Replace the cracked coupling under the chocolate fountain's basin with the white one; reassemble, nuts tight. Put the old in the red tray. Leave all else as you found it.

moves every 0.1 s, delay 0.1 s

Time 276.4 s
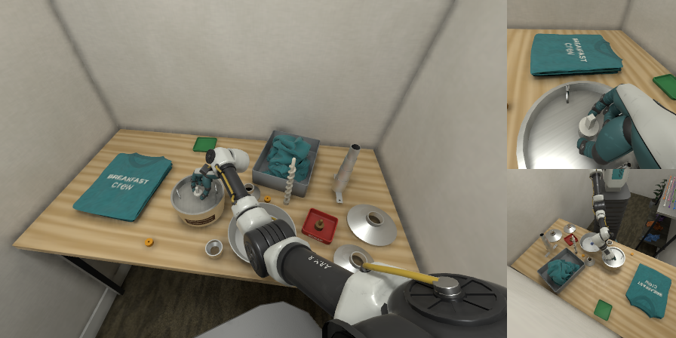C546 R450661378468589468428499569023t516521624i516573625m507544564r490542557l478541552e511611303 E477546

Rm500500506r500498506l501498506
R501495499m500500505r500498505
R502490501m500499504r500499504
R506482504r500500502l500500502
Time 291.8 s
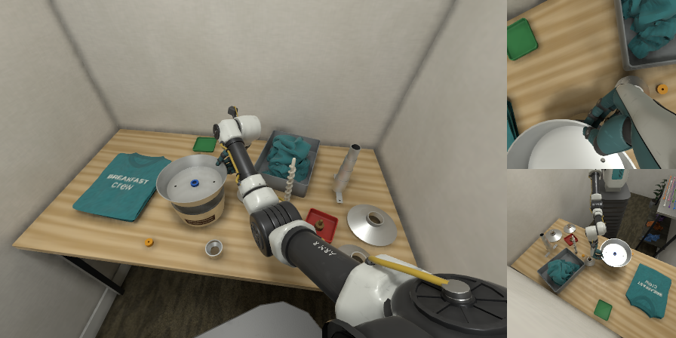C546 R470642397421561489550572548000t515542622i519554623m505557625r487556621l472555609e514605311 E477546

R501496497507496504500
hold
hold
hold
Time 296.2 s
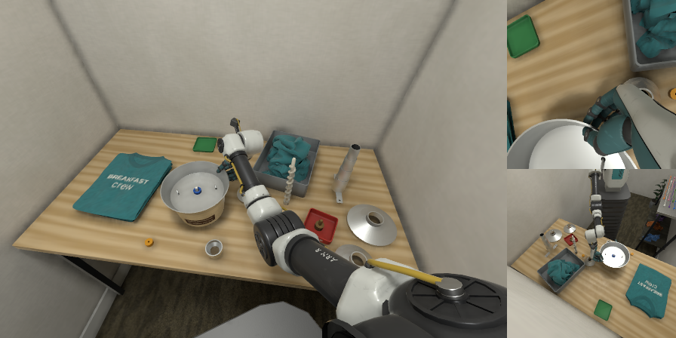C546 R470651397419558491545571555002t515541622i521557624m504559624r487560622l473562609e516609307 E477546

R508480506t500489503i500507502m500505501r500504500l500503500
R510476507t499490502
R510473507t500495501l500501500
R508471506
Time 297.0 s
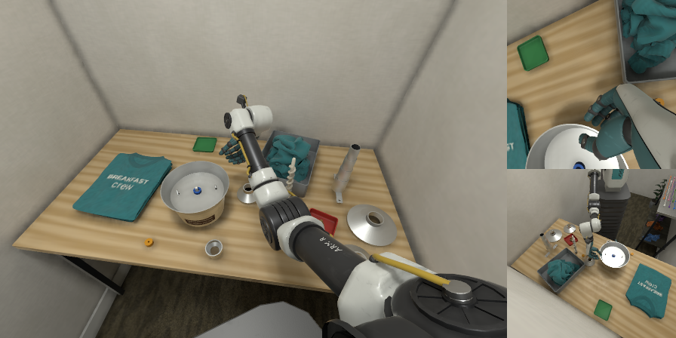C546 R476631402419558491545571555020t515529625i521564626m504564625r487565622l472566609e519604314 E477546

hold
R499496499
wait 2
Rt500499500i500502500
Rt499491502i501512503m500507502r501495497l500499499
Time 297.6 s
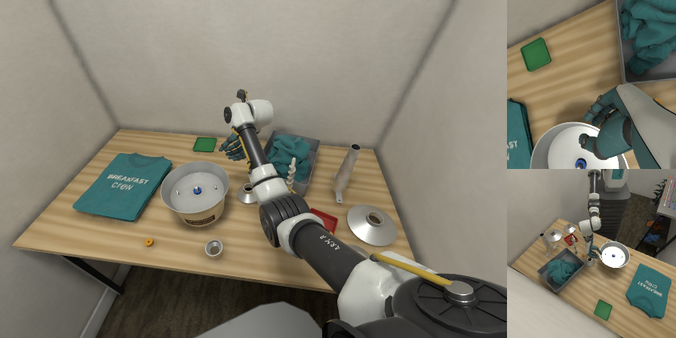C546 R476629402419558491545571555020t515529625i521564626m504564625r487565622l472566609e518603314 E477546

Rt499476502i502527502m501520503r502482485l503488494
Rt500465499i503535499m502534501r502476466l507474477
Rt501467497i502529496m502534498r502481452l506475463
Ri501517496m501523497r501493462l503486459
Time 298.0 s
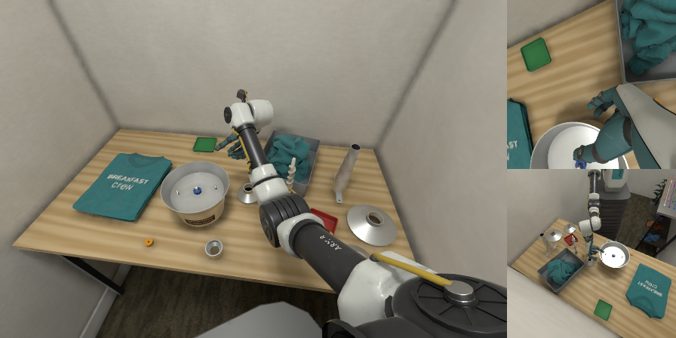C546 R476629402419558491545571555075t515502626i523595627m505590628r489542597l478546595e518603314 E477546

Rm501511498r500499482l500498476
Rr500500496l500501488
Rr500500498
Rl500501497
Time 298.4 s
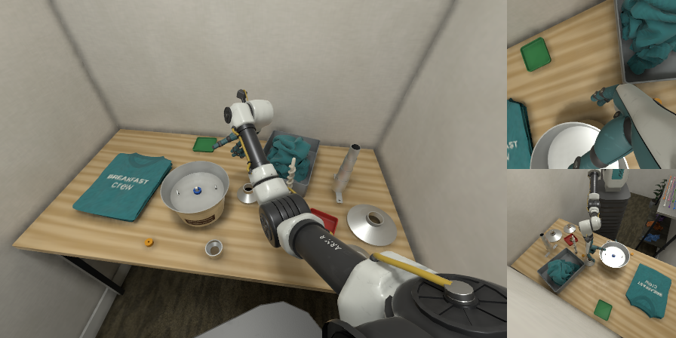C546 R476629402419558491545571555096t515488623i524606624m506606625r490539569l479539562e518603314 E477546

Rt500504501i500497501m500498500r500501497l500500498
R503499494501500499500t499517501i500484501m500488500
R508500488502501499500r500501499
R517503477504503498500t500513500i500488500m500488500
R527505466506505497500t500512500i500489500m500488500
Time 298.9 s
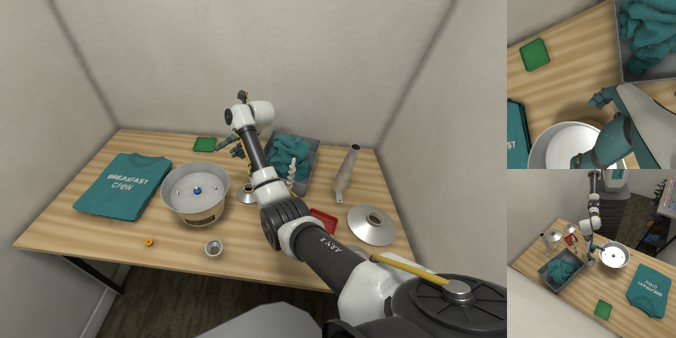C546 R477630401420559492546570555079t515501624i523592625m506597625r490540566l478539559e519606312 E477546

R533507458507506497500t500514500i500487500m500488500
R536507455508507497500t500508500i500488500m500488500
R537508455508507497500t500505500i500495500m500490500
R537509456507507496500t500503500i500497500m500495500
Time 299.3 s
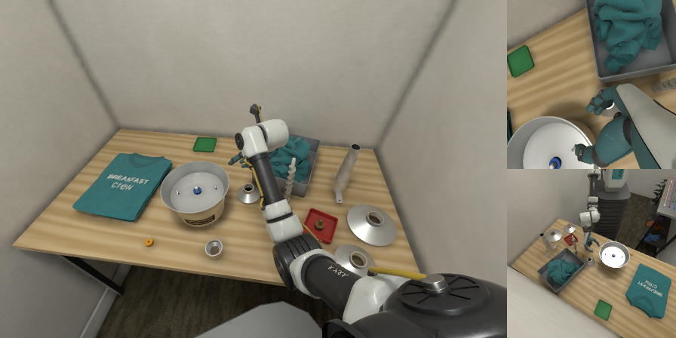C546 R492633384422563507555561558049t515515624i524577625m506581626r490540566l478539559e530625291 E477546

R539509461504506495500t500501500i500499500m500499500
R543510466501506494500t501512498i500492499m500495498r500500498l501500499
R547510472498507493500t500501500i500499500m500498500r500500501l501500500
R549511476496507492500i500501500r500500501
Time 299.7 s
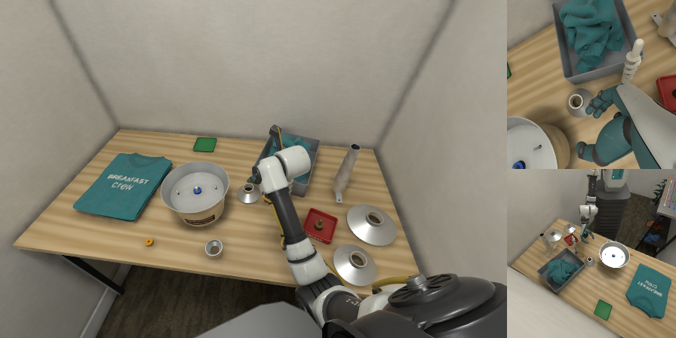C546 R509638370428568517564554555038t515522624i524573625m506576625r490540565l479539559e545631277 E477546

R549511479494507492500r500500501l500500501
R550512479493507491500
R544513484495506490500
R537514490498505489500
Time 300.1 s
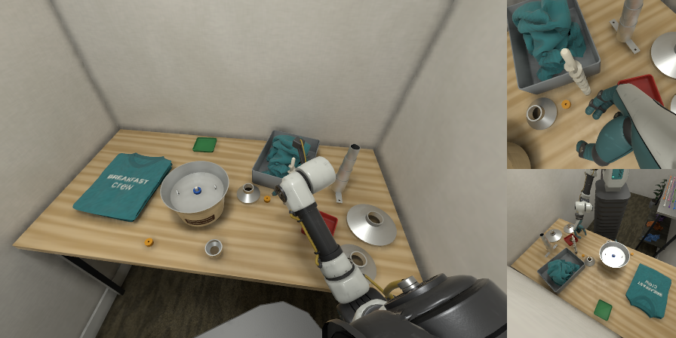C546 R527642363437576519574550545043t515518624i524575625m506576625r490540566l479539560e562630273 E477546

R524516501502504488500
R512518512506502485500
R502520520509500484500
R498521523510499483500
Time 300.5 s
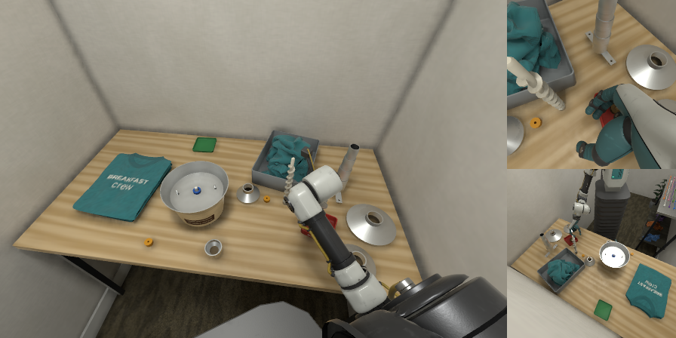C546 R539651364454585524584533542043t515518624i524576625m506576625r490540566l479539560e560631269 E477546

R497522524510499483500
R497520523510499483500
R497516518508499486500
R497511513506499490500
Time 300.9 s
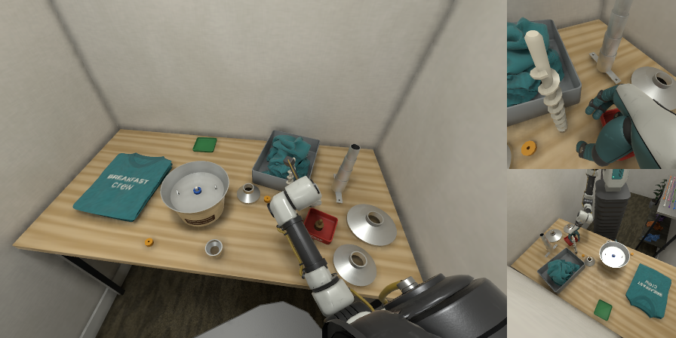C546 R540660373474590535588508546043t515518624i524576625m506576625r490540566l479539560e548633268 E477546

R497505507504500495500
hold
R498499500
hold
